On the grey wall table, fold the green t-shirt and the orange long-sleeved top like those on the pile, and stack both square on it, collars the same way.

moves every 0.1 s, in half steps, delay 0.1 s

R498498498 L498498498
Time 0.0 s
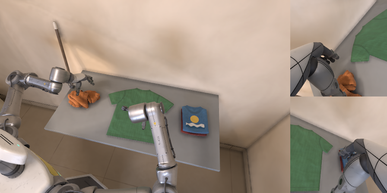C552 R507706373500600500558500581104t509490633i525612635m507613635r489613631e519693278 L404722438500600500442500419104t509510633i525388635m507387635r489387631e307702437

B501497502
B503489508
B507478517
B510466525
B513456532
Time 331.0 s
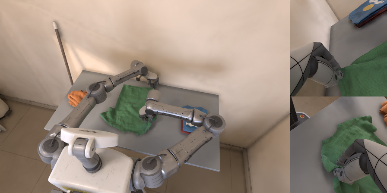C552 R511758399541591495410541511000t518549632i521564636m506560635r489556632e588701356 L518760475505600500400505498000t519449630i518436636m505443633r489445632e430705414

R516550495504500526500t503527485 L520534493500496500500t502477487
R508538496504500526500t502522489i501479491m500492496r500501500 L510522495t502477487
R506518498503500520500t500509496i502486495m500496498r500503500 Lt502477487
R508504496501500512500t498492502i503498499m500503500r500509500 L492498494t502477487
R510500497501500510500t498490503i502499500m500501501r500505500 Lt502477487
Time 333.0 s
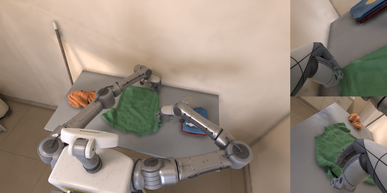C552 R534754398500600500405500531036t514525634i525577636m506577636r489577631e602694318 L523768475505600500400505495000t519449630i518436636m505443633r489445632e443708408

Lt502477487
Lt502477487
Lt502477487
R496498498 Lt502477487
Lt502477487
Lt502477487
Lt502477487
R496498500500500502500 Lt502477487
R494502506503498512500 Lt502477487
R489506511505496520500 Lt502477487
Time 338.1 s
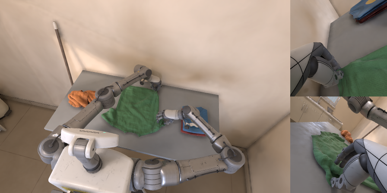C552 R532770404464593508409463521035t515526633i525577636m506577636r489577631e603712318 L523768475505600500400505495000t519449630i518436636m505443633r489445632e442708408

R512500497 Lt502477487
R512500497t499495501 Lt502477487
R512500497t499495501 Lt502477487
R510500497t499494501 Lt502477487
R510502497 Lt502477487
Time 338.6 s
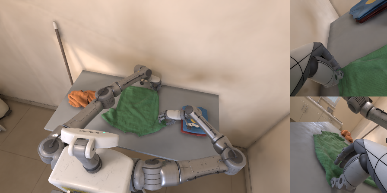C552 R536770403464593508409463521035t515526634i525577636m506577636r489577631e603712317 L523768475505600500400505495000t519449630i518436636m505443633r489445632e442708408

R510502495 Lt502477487
R508500496t499494501 Lt502477487
Lt502477487
R500502498t499494501 Lt502477487
Rt499494501 Lt502477487
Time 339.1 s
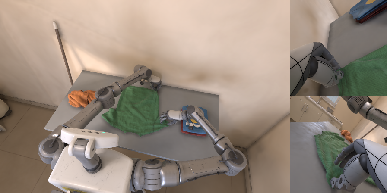C552 R538770403464593508409463521035t514526634i525577636m506577636r489577631e603712316 L523768475505600500400505495000t519449630i518436636m505443633r489445632e442708408

Rt499493501 Lt502477487
Lt502477487
R498502498500498498500 Lt502477487
R496502498499492490500t499492501 Lt502477487
R494504498499484482500 Lt502477487
R492504498499482478500 Lt502477487
R492504498497482476500 Lt502477487
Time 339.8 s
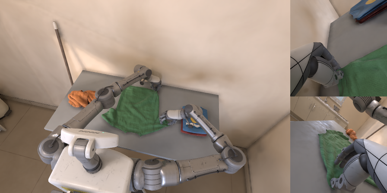C552 R538770402472596505405472514036t514525634i525577636m506577636r489577631e603711318 L523768475505600500400505495000t519449630i518436636m505443633r489445632e442708408

R492506498497482476500 Lt502477487
R492504498497480476500t499494501m500499500 Lt502477487
R492504498497480476500t499495501 Lt502477487
R494504498499484480500t499497501 Lt502477487
R496502498501490488500t500498500 Lt502477487
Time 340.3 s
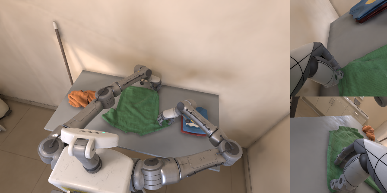C552 R537772402494600500400494497039t514521635i525577636m506576636r489577631e601710328 L523768475505600500400505495000t519449630i518436636m505443633r489445632e442708408

Rt500499500 Lt502477487
Rt500500499 Lt502477487
Rt500501500 Lt502477487
Rt500502500 Lt502477487
R496500498 Lt502477487
R496502498t500503500 Lt502477487
Lt502477487
Rt501503500 Lt502477487
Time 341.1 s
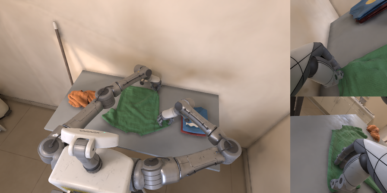C552 R537772402496600501400496495036t514524634i525577636m506576636r489577631e600710328 L523768475505600500400505495000t519449630i518436636m505443633r489445632e442708408

Rt501503499 Lt502477487
R498502498t501504499 Lt502477487
Lt502477487
R496502498 Lt502477487
Lt502477487
Lt502477487
R498502498 Lt502477487
Lt502477487
Lt502477487
R496502498i500498500m500498500r500498500 Lt502477487
Rt500504499i500496499m500498499r500495500 Lt502477487
R494504498t501513497i499491498m500496498r500493500 Lt502477487
R492504498t502524493i499486496m500493497 Lt502477487
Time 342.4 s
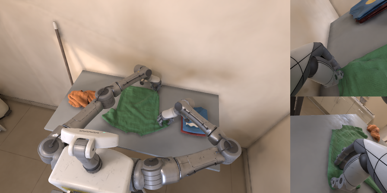C552 R537772402496600501400496495031t515527633i525574635m506575635r489574632e600710328 L523768475505600500400505495000t519449630i518436636m505443633r489445632e442708408

R492502498t503531489i498483495m500491497 Lt502477487
R494500498t502524491i499486496m500491498r500497500 Lt502477487
R494500498t500515494i499490497m500493499r500496500 Lt502477487
R494500498t500512495m500495500r500495500 Lt502477487
R492502498t500511496i499489497m500495500r500495500 Lt502477487
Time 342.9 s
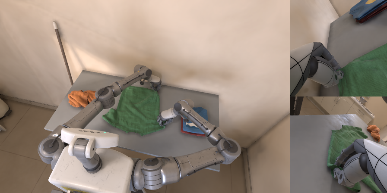C552 R536773402496600501400496495000t519548628i524563633m506564633r489567632e600710329 L523768475505600500400505495000t519449630i518436636m505443633r489445632e442708408

Rt499509497i499490498m500496500r500496500 Lt502477487
R494504500t499508498i499491498r500497500 Lt502477487
R494504500t499508498r500497500 Lt502477487
R492504498t500509497i499491497m500496499r500497500 Lt502477487
Rt500509497 Lt502477487
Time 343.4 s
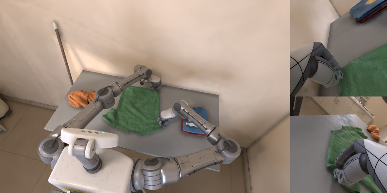C552 R535773402496600501400496495000t518547630i524562634m506562633r489562632e600711329 L523768475505600500400505495000t519449630i518436636m505443633r489445632e442708408

R492506498t501515494i498488496m500495499r500498500 Lt502477487
Rt501518492i498487495m500494498 Lt502477487
R492504498t502522490i498484494m500493498 Lt502477487
Rt502523489i498483493m500492497r500499500 Lt502477487
R492504500t502524488r500499500 Lt502477487
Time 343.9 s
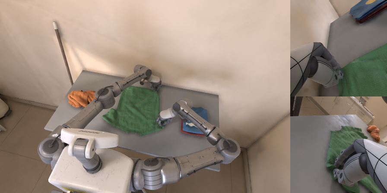C552 R534773402496600501400496495000t518547631i525561634m507561634r489559632e600711329 L523768475505600500400505495000t519449630i518436636m505443633r489445632e442708408

R492506498t502525488i497482493m499491497r500498500 Lt502477487
Rt502525487m499491496 Lt502477487
R494504498t502525487r500498500 Lt502477487
Rt503526487i495482492m500491496r500498500 Lt502477487
Rt503526487 Lt502477487
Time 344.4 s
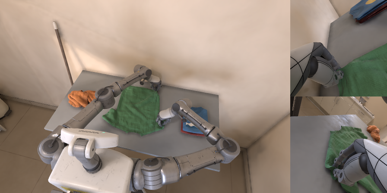C552 R533773402496600500400496495000t518547631i526560635m506560634r489557632e600711330 L523768475505600500400505495000t519449630i518436636m505443633r489445632e442708408

R498506498t503526487 Lt502477487
Rt503526487i497481492m499490496 Lt502477487
Rt503526487 Lt502477487
Rt503527486i497480491 Lt502477487
R498506498t503527486r500499500 Lt502477487
Rt503527486i493482492m499490495 Lt502477487
